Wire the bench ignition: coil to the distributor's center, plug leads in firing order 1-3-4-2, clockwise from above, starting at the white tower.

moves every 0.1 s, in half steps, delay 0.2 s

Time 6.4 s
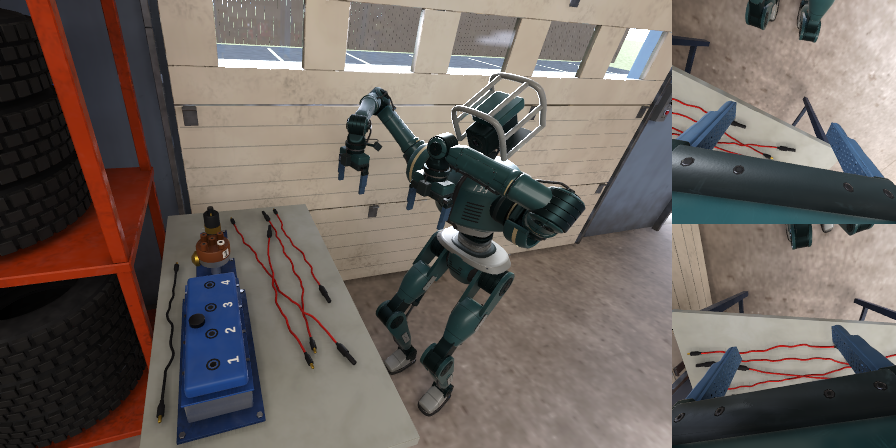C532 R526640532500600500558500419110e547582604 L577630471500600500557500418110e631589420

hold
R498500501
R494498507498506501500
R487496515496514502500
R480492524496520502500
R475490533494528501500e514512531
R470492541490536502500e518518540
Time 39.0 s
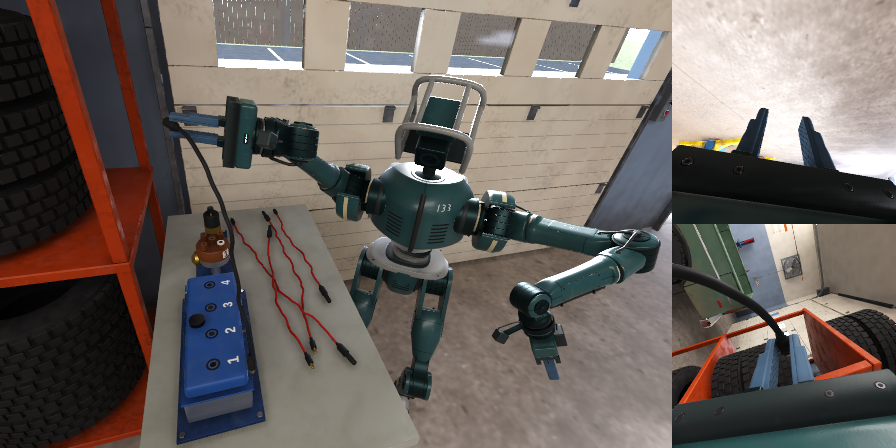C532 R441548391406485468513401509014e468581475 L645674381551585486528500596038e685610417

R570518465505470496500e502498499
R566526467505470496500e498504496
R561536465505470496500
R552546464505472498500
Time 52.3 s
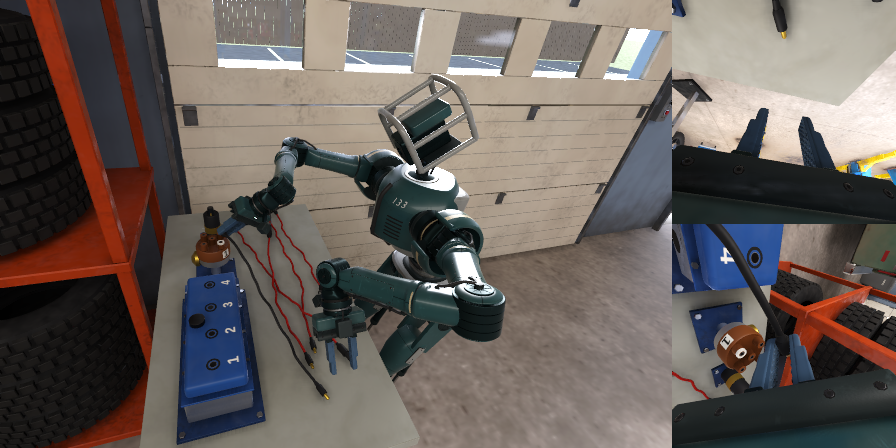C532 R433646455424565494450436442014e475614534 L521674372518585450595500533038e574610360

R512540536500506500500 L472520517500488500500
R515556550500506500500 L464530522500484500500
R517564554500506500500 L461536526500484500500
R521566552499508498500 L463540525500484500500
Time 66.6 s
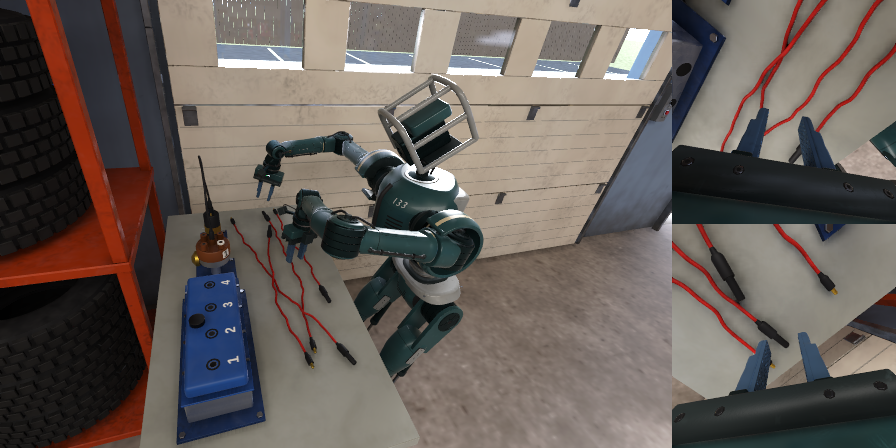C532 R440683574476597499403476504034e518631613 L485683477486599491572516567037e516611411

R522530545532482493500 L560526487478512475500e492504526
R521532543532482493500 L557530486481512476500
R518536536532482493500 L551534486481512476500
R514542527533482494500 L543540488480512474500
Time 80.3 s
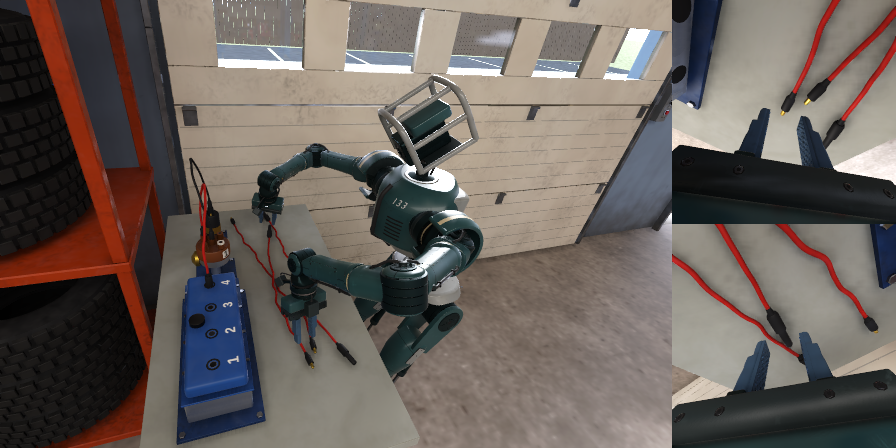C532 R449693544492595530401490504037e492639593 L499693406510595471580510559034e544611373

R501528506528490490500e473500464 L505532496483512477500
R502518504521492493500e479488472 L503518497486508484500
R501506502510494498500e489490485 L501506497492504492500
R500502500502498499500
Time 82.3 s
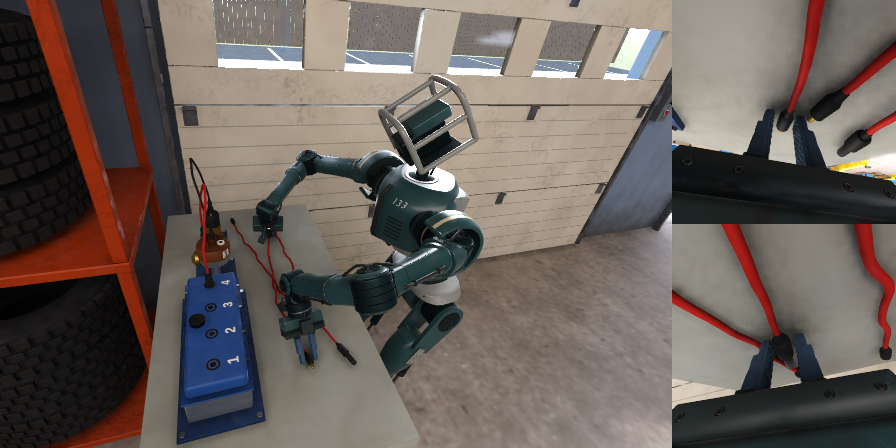C532 R450708546493584553401500487024e485642582 L501708402525585453588500547019e531621381

hold
hold
hold
hold
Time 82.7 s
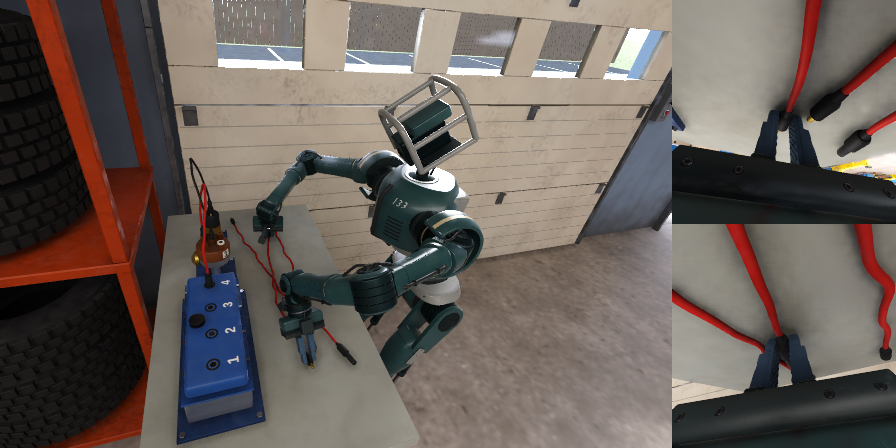C532 R450708545493585553401500487013e485642582 L501708402525585453588500547014e531621381

R500490500492504501500 L500496500504496505500
R499470498484506503500 L498486501511494510500
R498436495476510506500 L497466503517492519500
R499410492471512508500 L496452506522488525500
R499398492466514508500 L494446507522488525500
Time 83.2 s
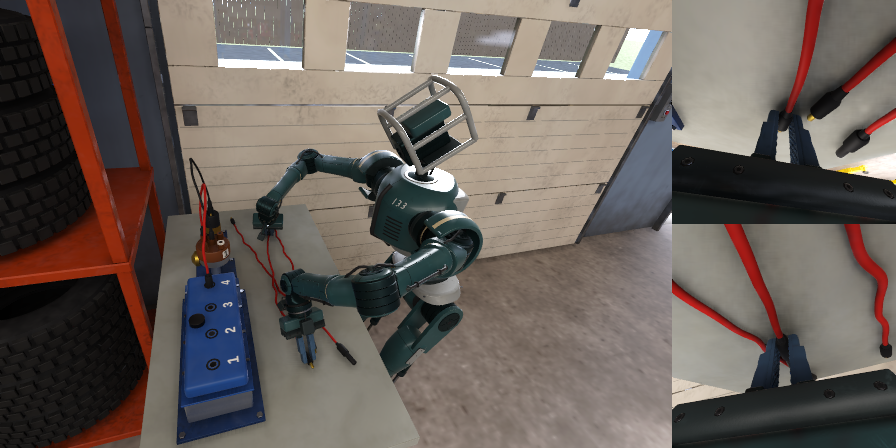C532 R450705545493588548401498489012e486641585 L501707402523587457587501549014e534620379

R499398492466514508500 L494444507522488525500
R500398489466514508500 L494444507522488525500
R501398482468514507500 L493444505524488524500
R503404466468512507500 L493444505524488524500
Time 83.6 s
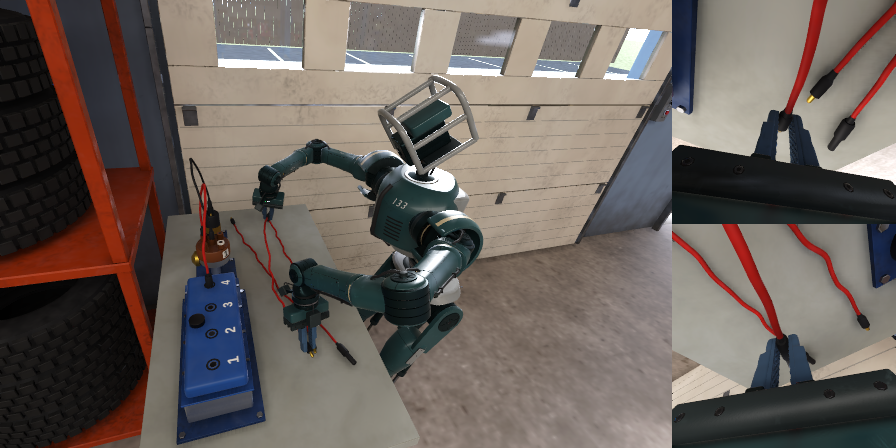C532 R449684543490596526401490501012e493634594 L500695404508596474581509557014e547615369

R504410450467512510500 L492444506522488525500
R510422432467514510500 L493444505522488525500e565496478
R513438416466514508500e486482484 L493442503523488527500e564496483
R516456403466512508500 L493442503523488527500e563506483
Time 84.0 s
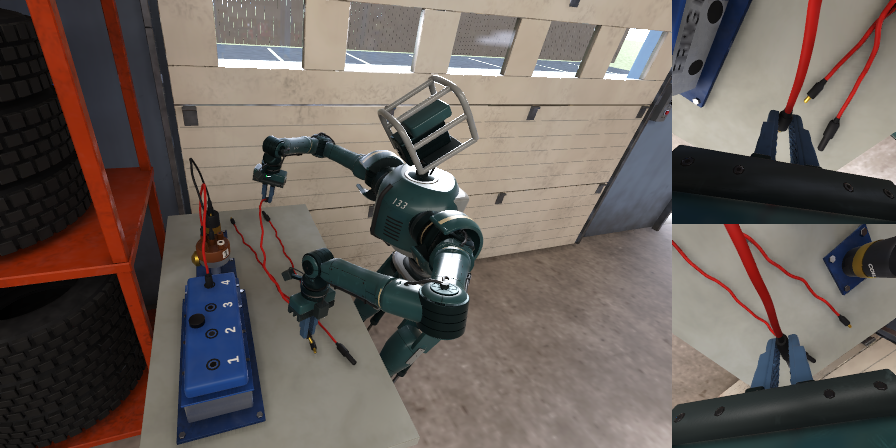C532 R450662536485599502402485514012e495629597 L499683405490599491573513567014e562613363

R518468396466512508500 L494442501522488525500e563514483
R518482392466514508500 L492440497524488524500e559512489
R518492392466514508500 L491440495524488524500
R515496391465512509500 L492442491522488525500
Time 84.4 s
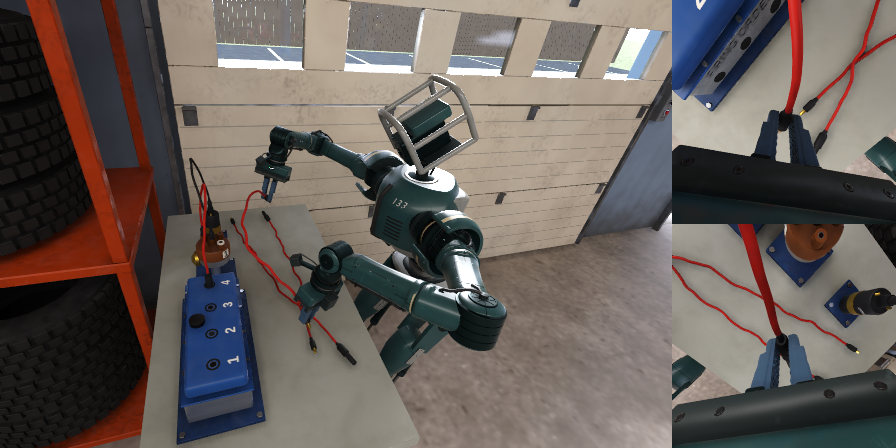C532 R454651515477595479405483528012e491626592 L497669405470595507564515576014e576614359

R513498390465512509500 L494444485522488525500
R511500390467512510500 L494448476522490525500
R507502392467514510500 L492454466523490527500
R503504392465514509500 L490466456523488527500
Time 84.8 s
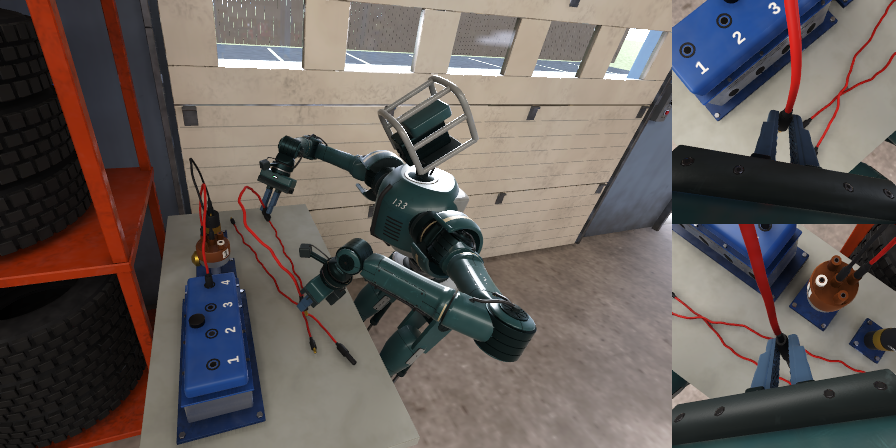C532 R457650491468585458410486542012e485628584 L495656403452585519554512584014e588618357

R500506391465512509500 L491480449522486525500
R496510392465512511500e476528430 L493488444522488525500
R491514395467514510500e479532426 L493492444522488525500
R485516397473512508500 L495494443518490521500
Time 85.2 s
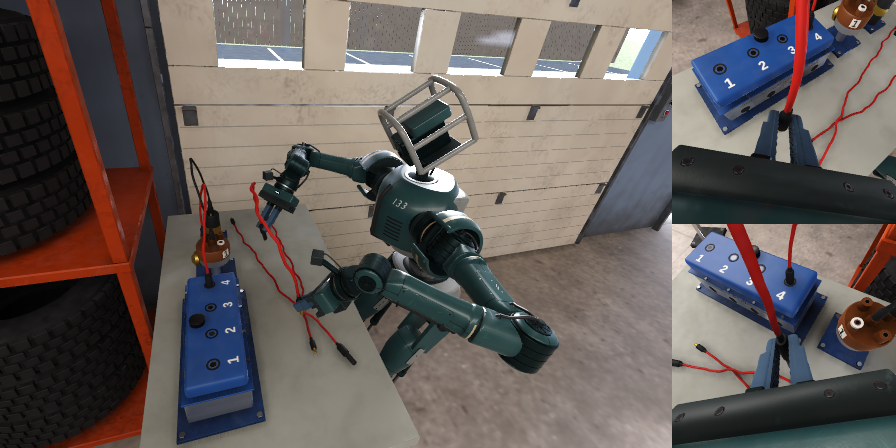C532 R458650466458570442416493553012e478633570 L493648394434570528544506590014e601625358

R482520399481508506500 L495496443511494515500
R481524401491504504500 L497498443506496508500
R482526403 L499502444
R483526411 L497500449
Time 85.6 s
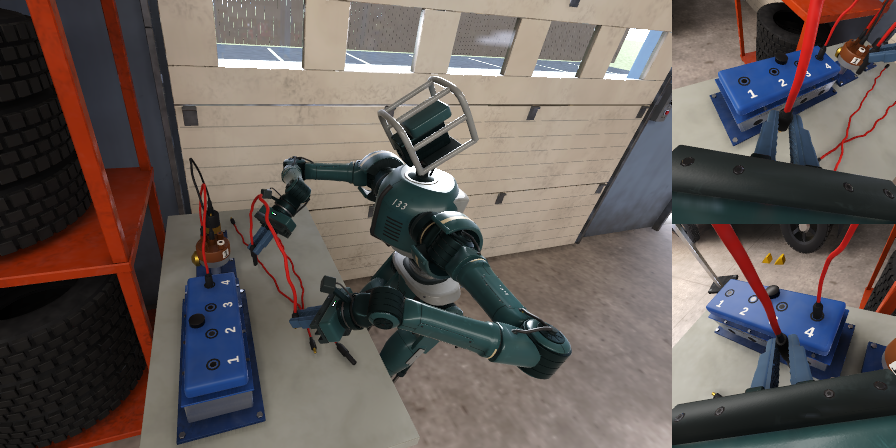C532 R455653443449554433420500561012e474640552 L492646381422554531537500593014e609631359

R484522424e505502428 L497500458
R486516449 L498500470
R492510471 L501502482
R495506489 L500502491
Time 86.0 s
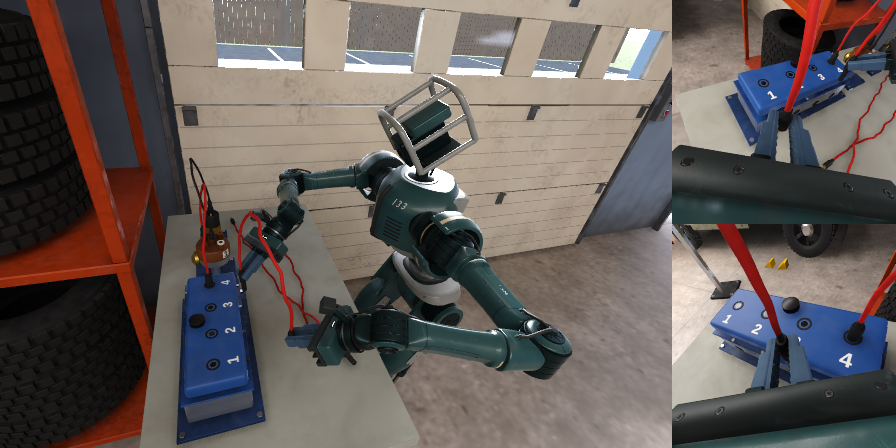C532 R452659423449553433421501561012e474643534 L491646370421553531537500593014e609630359

hold
hold
R498500501
hold
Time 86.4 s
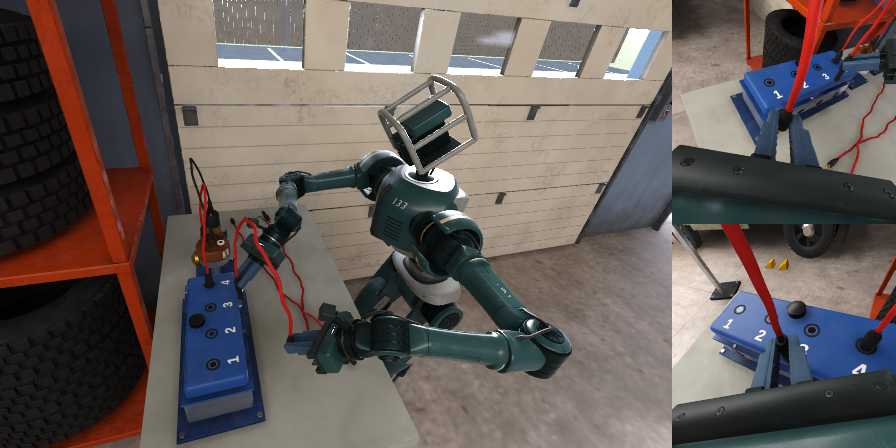C532 R451660419448553433421500561012e474643530 L491647367421553531536500593014e609630359

hold
hold
hold
hold
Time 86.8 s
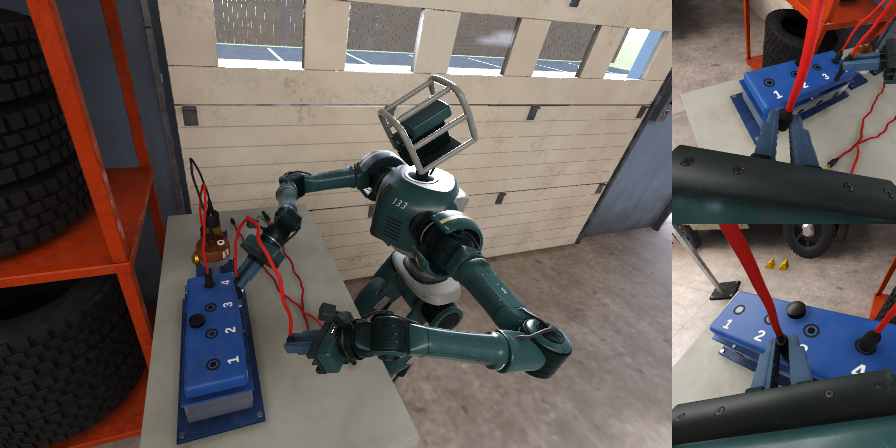C532 R451660419448553433421500561012e474643530 L491647367421553531536500593014e609630359

hold
R468498486
R433498472
R428502475 L500500500
R434506483
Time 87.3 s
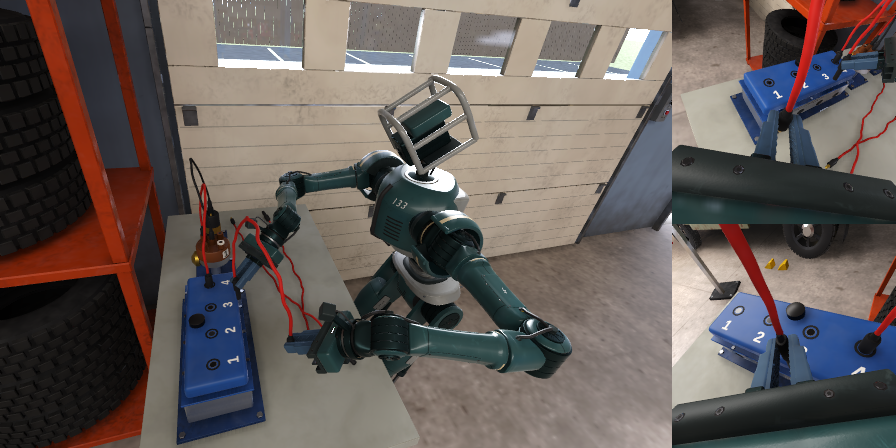C532 R448660418448553433421500561012e475643529 L491647368421553531536500593014e609630359

R454510490
R474514496
R490518498
R496520500
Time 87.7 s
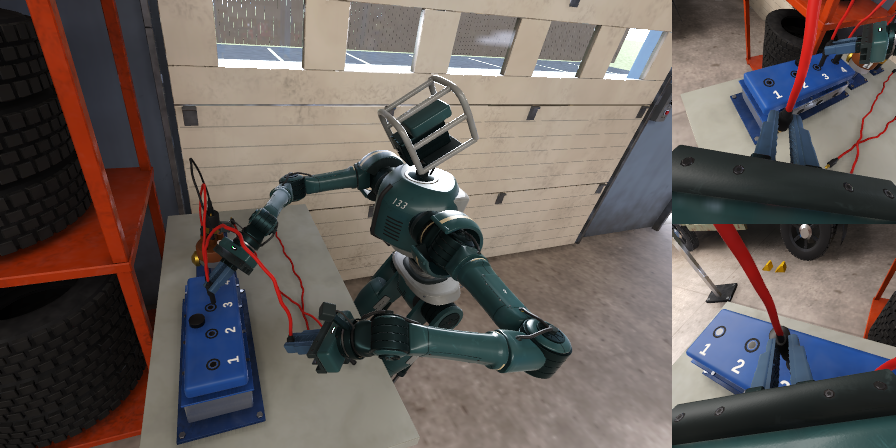C532 R434661414448554433421500561012e475642524 L491647368421553531536500593014e609630359

R500524500
R500526500
R500518500
R500508500
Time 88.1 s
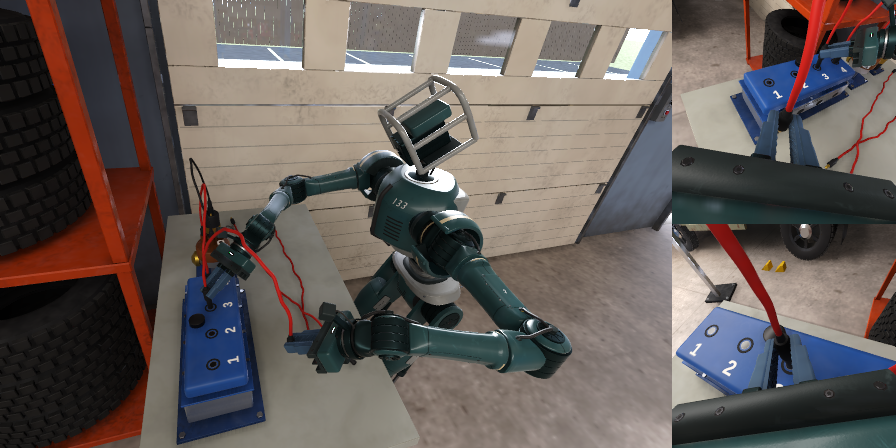C532 R433665413448553433421500561016e476644524 L491647368421553531536500593014e609630359

hold
hold
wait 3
R498522501
R498538501
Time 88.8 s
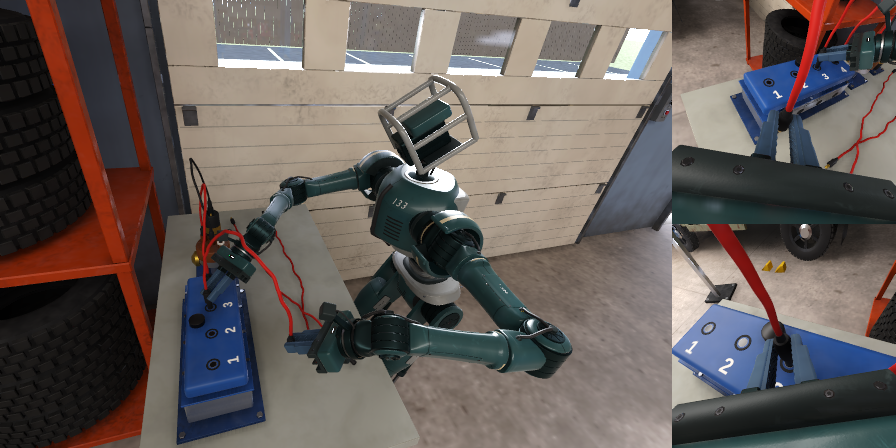C532 R433667413448553433421500561018e476645524 L491647368421553531536500593014e609630359

R496552502
R496558500e504516500
R496560500
R496560500
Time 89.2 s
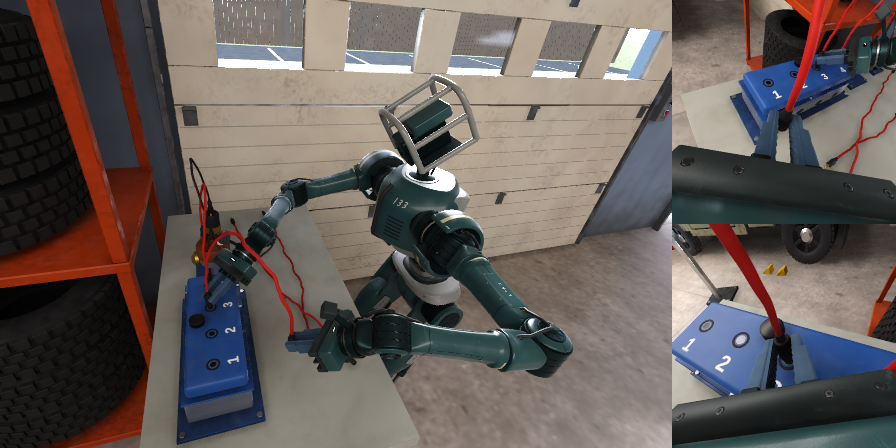C532 R433670414447550431420500561018e477648524 L492646368421553531536500593014e609630359

R496550500
hold
hold
R496524500
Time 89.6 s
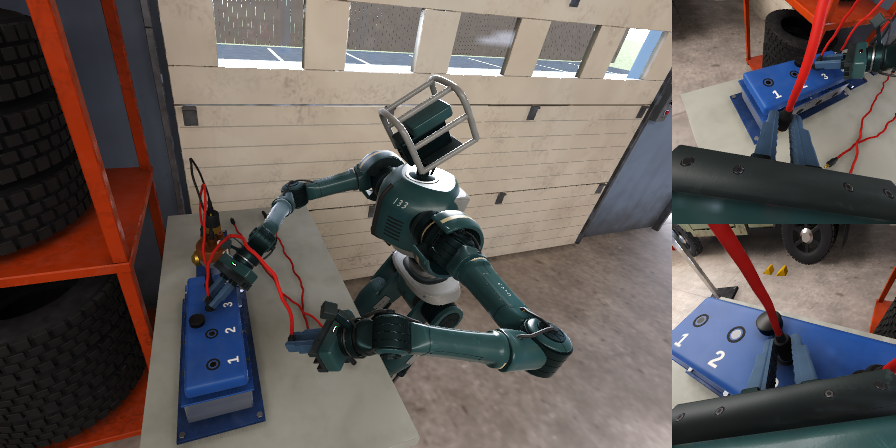C532 R433673414447550431420500561018e477650525 L492646368421553531536500593014e609630359

R496512502
R497504503
R498498501
R498496501
hold
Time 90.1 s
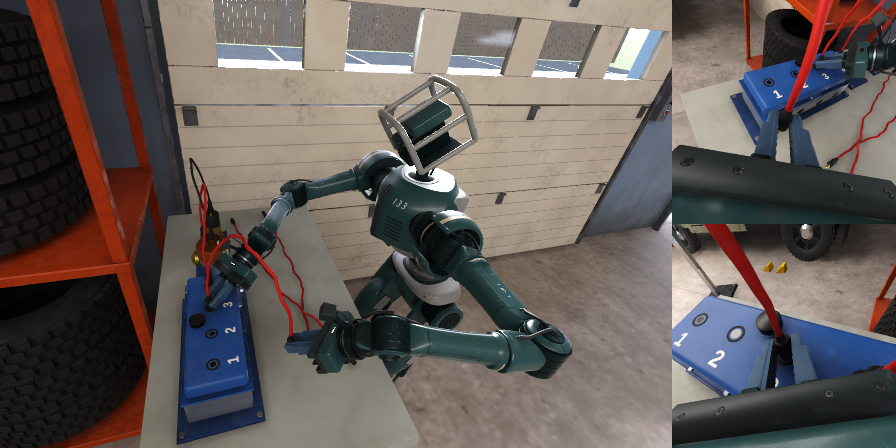C532 R433673414448552432420500561018e477649525 L491647367421553531536500593014e609630359

hold
R500500500500500500500
hold
hold
hold
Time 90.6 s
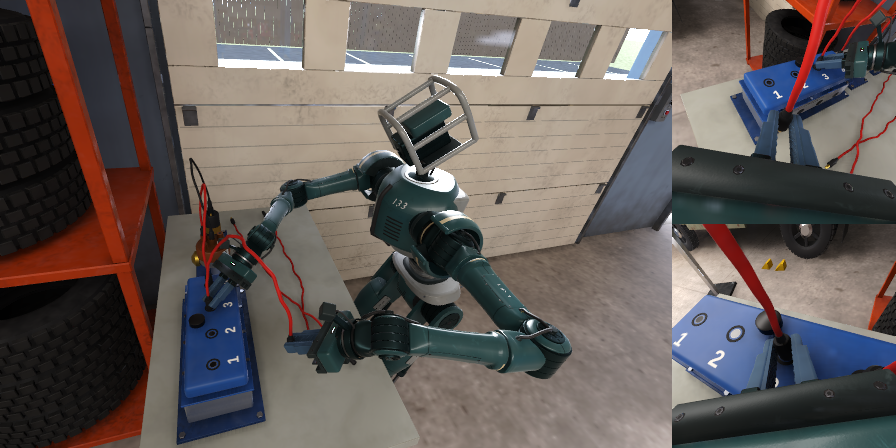C532 R433673414448553432421500561018e477648525 L491646368421553531536500593014e609630359

R500500500500500500511
hold
hold
hold
R504500505502500499500 L498500505
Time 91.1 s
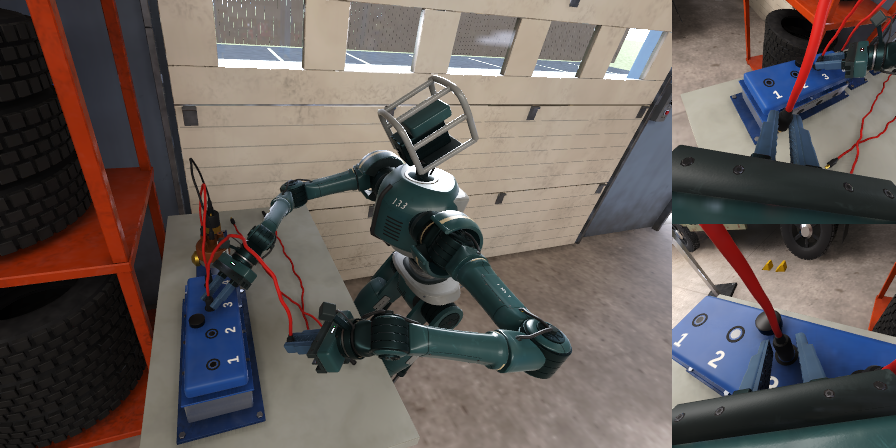C532 R433673414448552432421500561029e477649525 L491647368421553531536500593014e609630359

R510494518 L495502518
R526490534 L488504538
R554488553 L480506563
R568492566502500499500 L473508584500498500500
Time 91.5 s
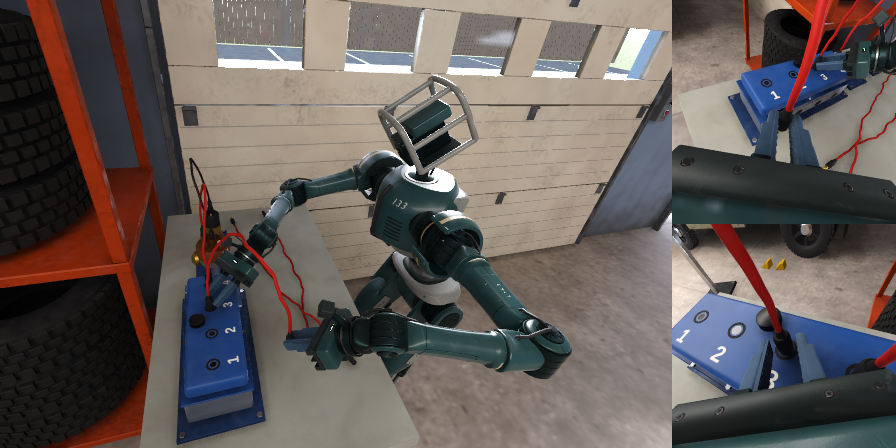C532 R435672416448553433421500561029e476648526 L491647370421553531536500593014e609630359

R563496575510496498500 L471508589
R546504585519490498505e494478575 L472510591500498500500
R521512598526486500500e495464583 L471510589
R499516607531484497500 L470510590500498500500
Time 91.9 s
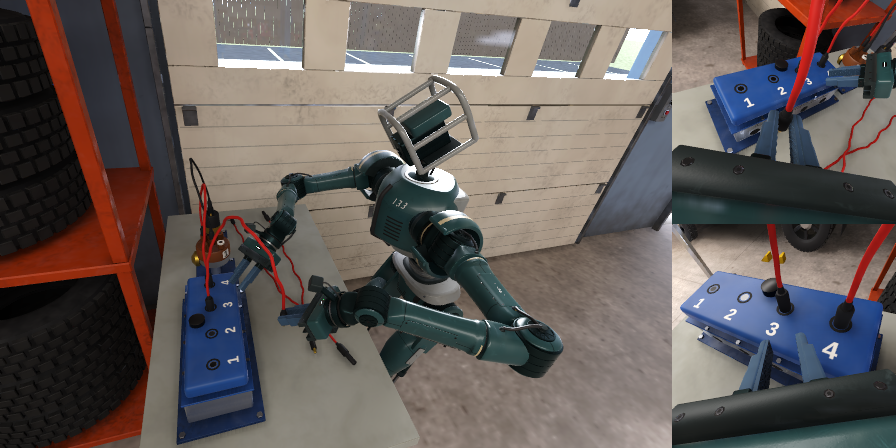C532 R449671434451558435419496558030e474648545 L484649391421553530535500594014e601627357

R489518610533482496500 L470510590e435472496
R485518609533482496500 L471510589e426468502
R482518608533482496500 L471510589500498500500
R478516610533480496500 L471512589
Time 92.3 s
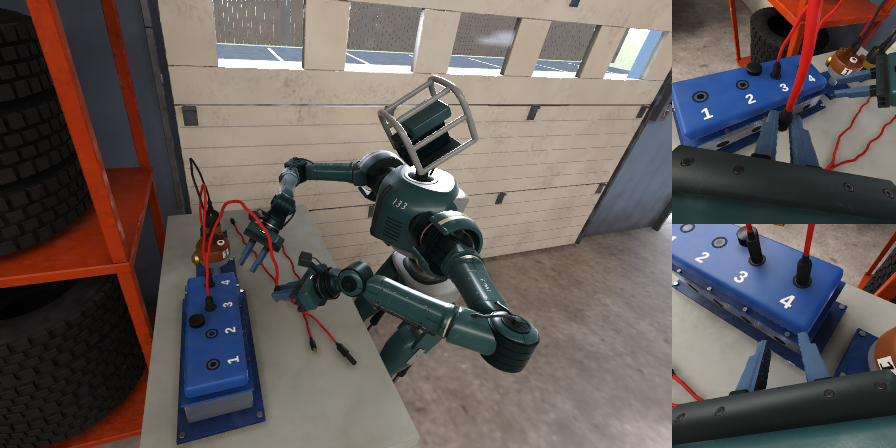C532 R448674455458571443413486547034e475642559 L478651409421553529534500594014e591624357

R477516611533482496500 L471510587500498500500
R476516609533482496500 L469510588
R476516609533482496500 L469510588501496502500
R474516610534482498500e522480541 L466510587e401494539
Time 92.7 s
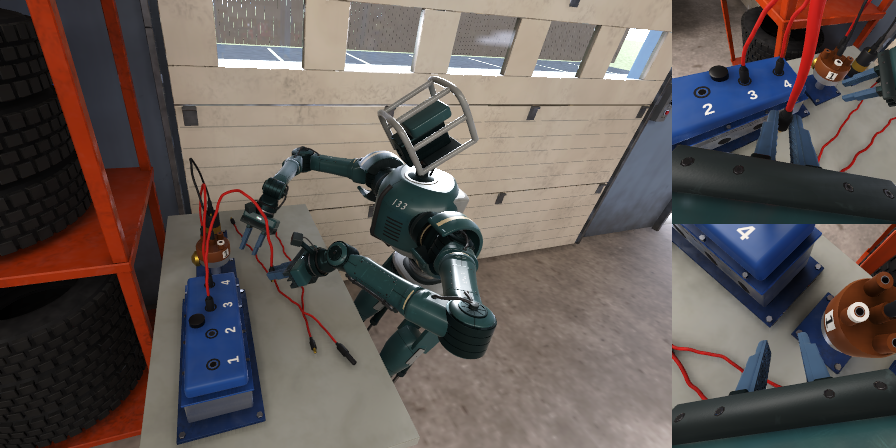C532 R444678480467585458407479530034e479636574 L472654429420554528533500594014e571619359

R474516610534482498500 L463510584e404492549
R473516608533484496500 L457510582500498500500e408500554
R473516608533484496500 L452510580e413502560
R471514609532482499500 L445510574500498500500
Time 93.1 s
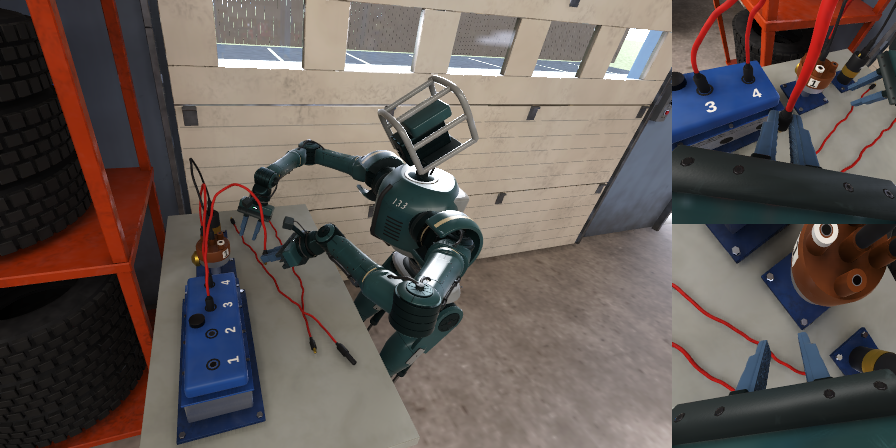C532 R438682504474594477404476510034e485633584 L464656448419553526531500595014e549618367

R471514609532482499500 L438508569
R469518608534482498500 L431510561500498500500
R466518607533482496500 L424510551e448502565
R466516607533482496500 L423508543
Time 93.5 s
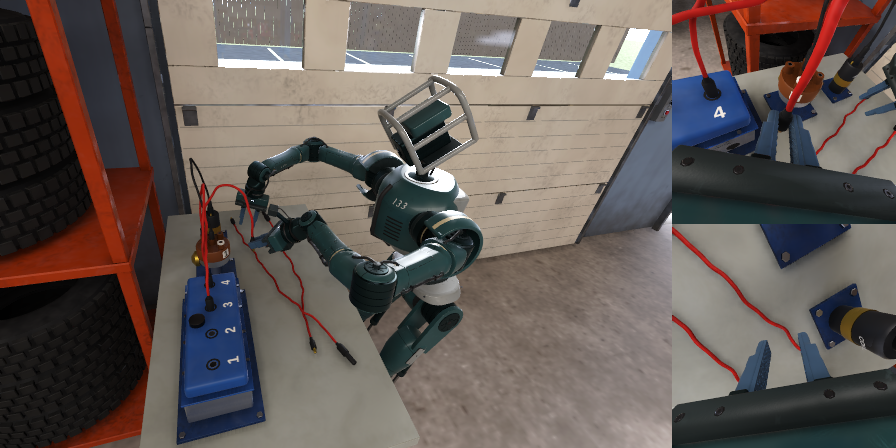C532 R432685528477597498403477491034e489631590 L451658465419553525529500596014e531620382

R465518605534482498500 L428504534501498502500
R459522601532484499500 L440504527
R452528595532484499500 L460504518
R447534573532482499500e482500479 L477502508
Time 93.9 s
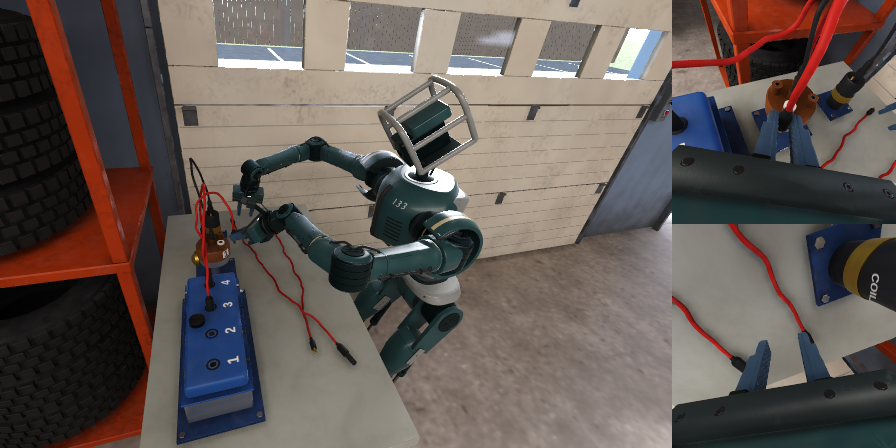C532 R424689552479596519405484473034e491632592 L435660474419553524528500596014e520621396

R443542534534482498500e463504451 L492500501498500501500
R446540502532484499500e461516441
R461532491523486498500e469518450 L499500498
R477518493515490500500e481508467
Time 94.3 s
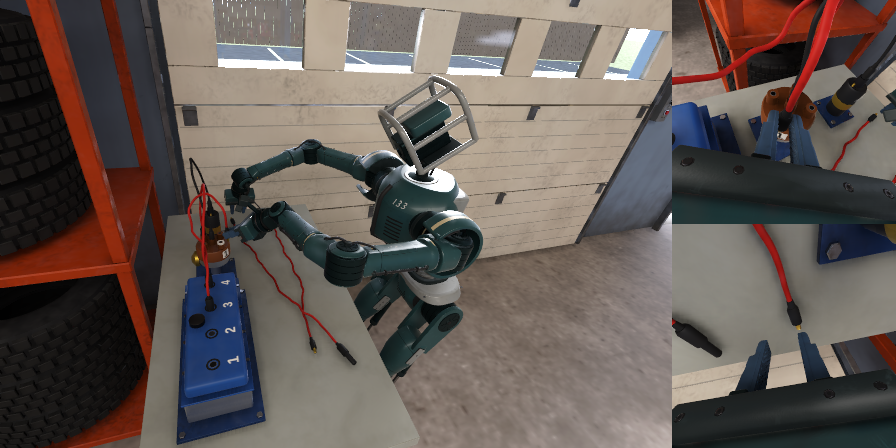C532 R412697565477589540409495458034e487633587 L431661476419553523528500596014e518622401

Re492504486
hold
hold
hold
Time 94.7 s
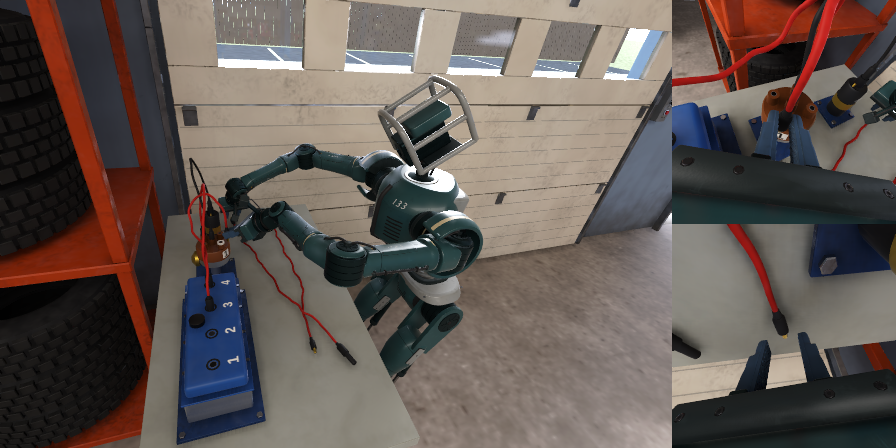C532 R408700564475585547412500453034e482635579 L431661476419553523528501596014e518622401

hold
hold
R499502498
hold
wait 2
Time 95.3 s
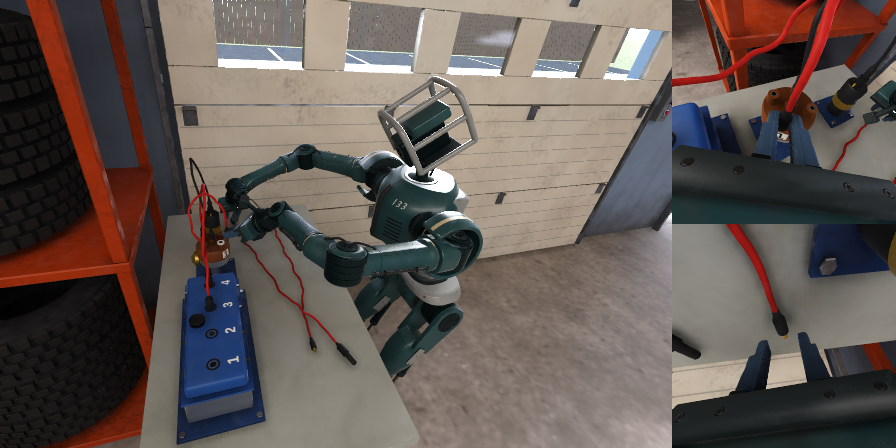C532 R408700564475585547412500453034e482635579 L431661476419553523528501596014e518622401

L495498493
L486494489
L475496487
L466500491
L456502500e486502528
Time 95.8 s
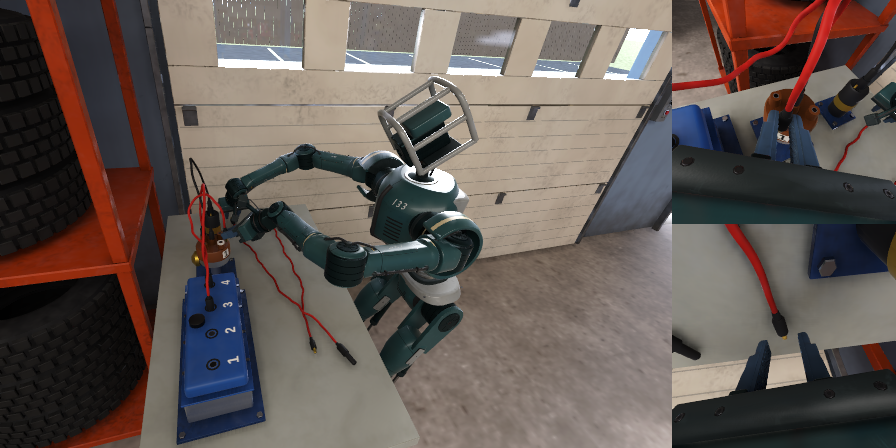C532 R408701564475585547412500453034e482635579 L429660475419553523528501596014e518622401

L450504506e484498538
L450506511e482508543
L453506512e485510541
L465510509
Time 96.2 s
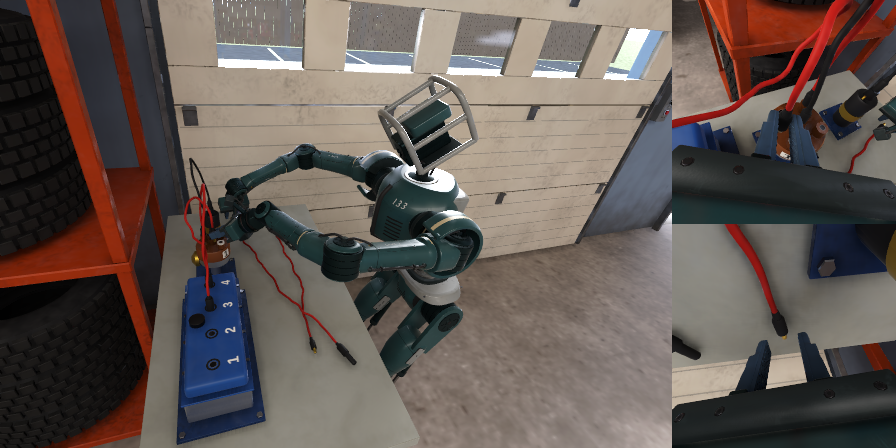C532 R408700564475585547412500453034e482635579 L420660475419553523528500596014e515622406

L476512506
L488516503
L496518502
L500524500
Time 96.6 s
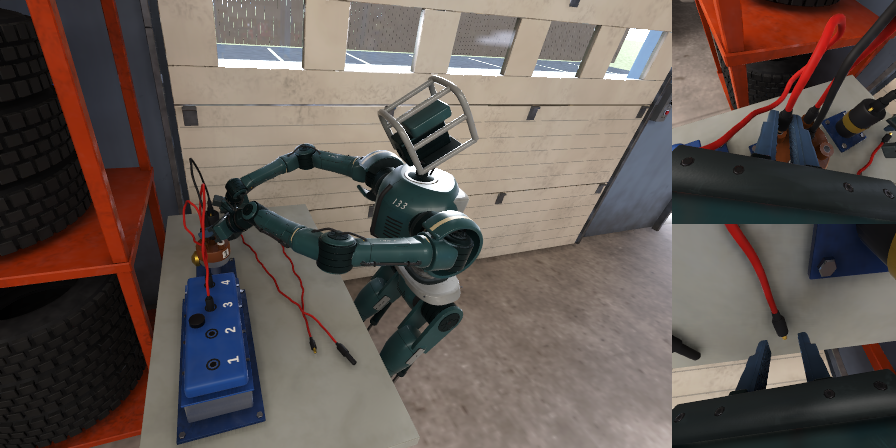C532 R408701564475585547412500453034e482635579 L412663477419553523528500596014e513624414

L502528499
L502520499
hold
hold
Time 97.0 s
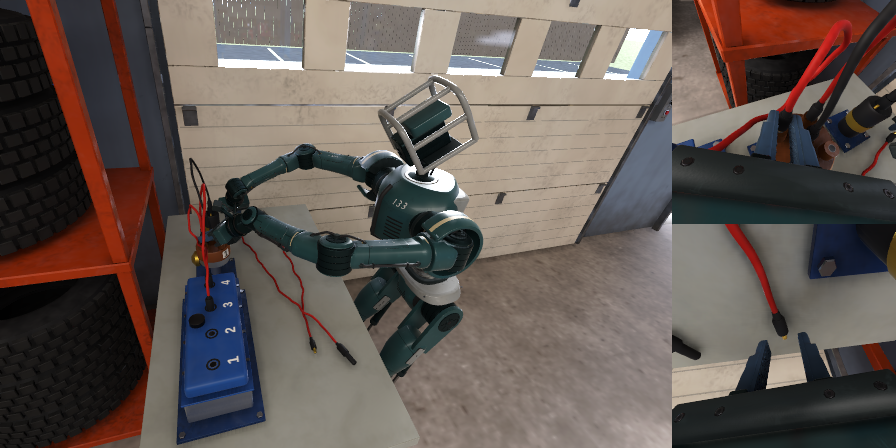C532 R408700564475585547412499453034e482635579 L411667477418552524528500596014e512627414

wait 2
R500500500
hold
L500510500
L500516500
L502524499
L502530499
